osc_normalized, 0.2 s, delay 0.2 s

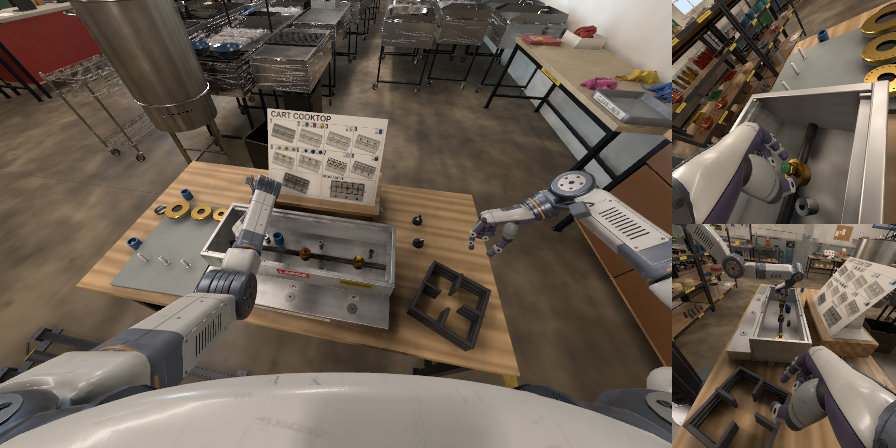R 441 -390 1012, -44 23 -87, 46 89 0, 17, tips 15 24 124, 15 70 125, 6 43 74, -10 40 66, -21 39 59. L 568 296 866, 1 0 -100, 61 -79 1, 14, tips 15 -27 125, 15 -68 125, 6 -43 74, -10 -40 66, -21 -39 60. Base. Head 0 52. Camera 125 0 1524, 62 0 -79, 0 -100 0

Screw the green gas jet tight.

[0.000, 0.000, 0.000, 0.000, 0.000, 0.000, 0.64, 0.000, 0.000, 0.000, 0.000, 0.000, 0.000, 0.000, 0.000, 0.000, 0.000, 0.000, 0.000, 0.000, 0.000, 0.000, 0.001, -0.009, -0.004, -0.004, 0.012, 0.436, 0.88, 0.001, -0.037, -0.006, 0.001, 0.029, 0.000, 0.000, 0.000, 0.000, 0.000, 0.000, 0.000, 0.000, 0.000, 0.000, 0.000, 0.000, 0.000, 0.000, 0.000]
